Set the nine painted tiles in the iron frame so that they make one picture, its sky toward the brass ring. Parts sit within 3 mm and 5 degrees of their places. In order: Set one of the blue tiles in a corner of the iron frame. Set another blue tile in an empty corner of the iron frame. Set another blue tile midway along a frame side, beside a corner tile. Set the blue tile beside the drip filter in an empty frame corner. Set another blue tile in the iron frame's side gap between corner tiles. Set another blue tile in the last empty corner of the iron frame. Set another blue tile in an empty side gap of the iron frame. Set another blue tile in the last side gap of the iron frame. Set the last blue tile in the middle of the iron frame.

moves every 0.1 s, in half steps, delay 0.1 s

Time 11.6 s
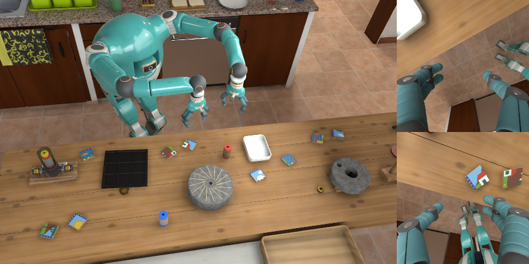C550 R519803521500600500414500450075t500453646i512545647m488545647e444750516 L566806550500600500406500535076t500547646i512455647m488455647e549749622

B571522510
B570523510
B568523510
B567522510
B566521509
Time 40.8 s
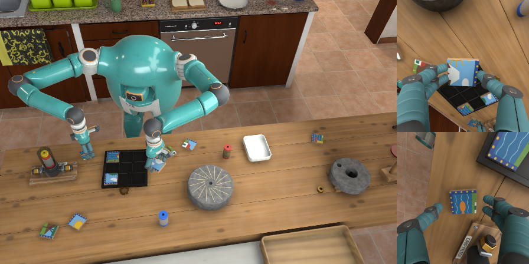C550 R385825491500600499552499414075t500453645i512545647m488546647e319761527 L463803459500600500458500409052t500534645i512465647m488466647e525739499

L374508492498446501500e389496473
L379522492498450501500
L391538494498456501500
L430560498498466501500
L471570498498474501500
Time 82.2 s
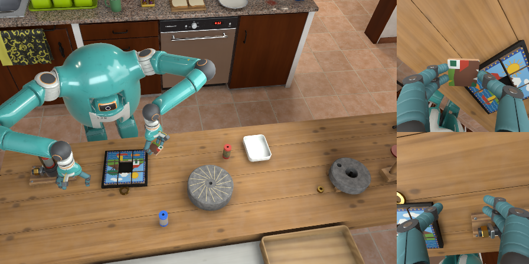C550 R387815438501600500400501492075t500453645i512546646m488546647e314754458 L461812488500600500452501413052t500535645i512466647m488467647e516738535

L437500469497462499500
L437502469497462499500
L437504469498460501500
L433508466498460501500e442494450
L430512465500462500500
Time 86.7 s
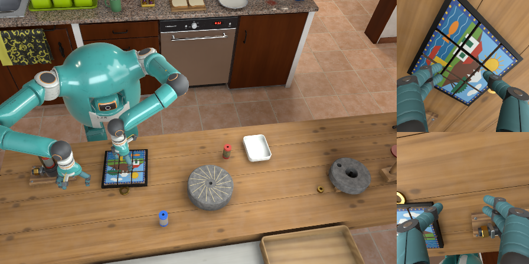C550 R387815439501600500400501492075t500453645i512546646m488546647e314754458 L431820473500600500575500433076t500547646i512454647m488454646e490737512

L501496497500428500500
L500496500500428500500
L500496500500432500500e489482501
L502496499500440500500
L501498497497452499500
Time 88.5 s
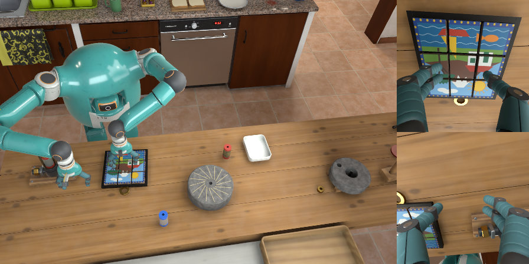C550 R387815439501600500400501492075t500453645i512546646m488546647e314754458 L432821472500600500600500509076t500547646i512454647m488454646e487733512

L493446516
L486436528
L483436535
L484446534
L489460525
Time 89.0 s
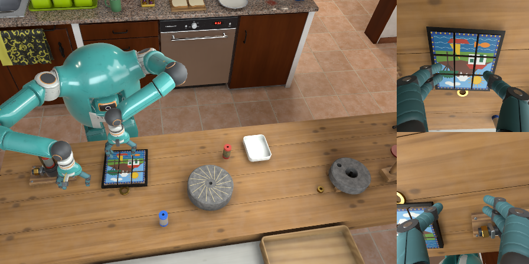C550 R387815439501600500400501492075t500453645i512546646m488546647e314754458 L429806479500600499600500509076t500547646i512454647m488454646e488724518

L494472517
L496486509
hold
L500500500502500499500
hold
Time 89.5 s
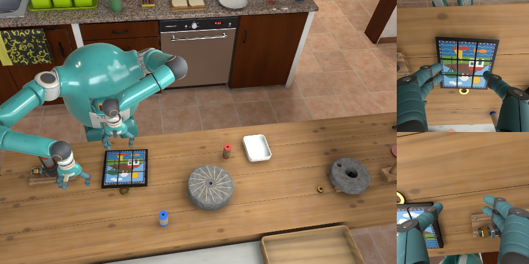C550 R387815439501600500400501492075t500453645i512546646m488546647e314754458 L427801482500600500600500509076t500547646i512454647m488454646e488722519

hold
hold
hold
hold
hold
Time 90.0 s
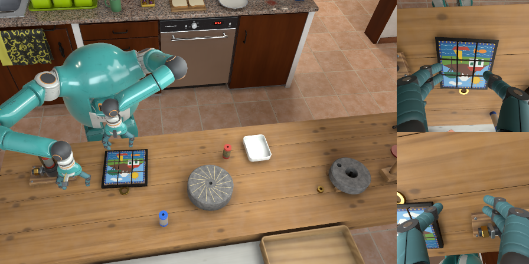C550 R387815439501600500400501492075t500453645i512546646m488546647e314754458 L427800482500600500600500509076t500547646i512454647m488454646e488722519

hold
hold
hold
hold
hold
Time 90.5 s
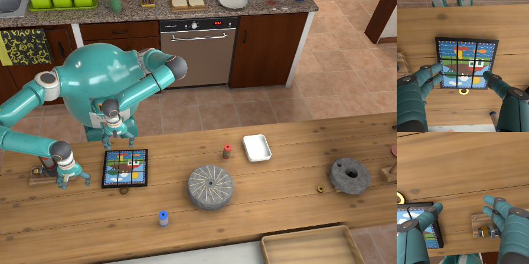C550 R387815439501600500400501492075t500453645i512546646m488546647e314754458 L427801482500600500600500509076t500547646i512454647m488454646e488722519

done
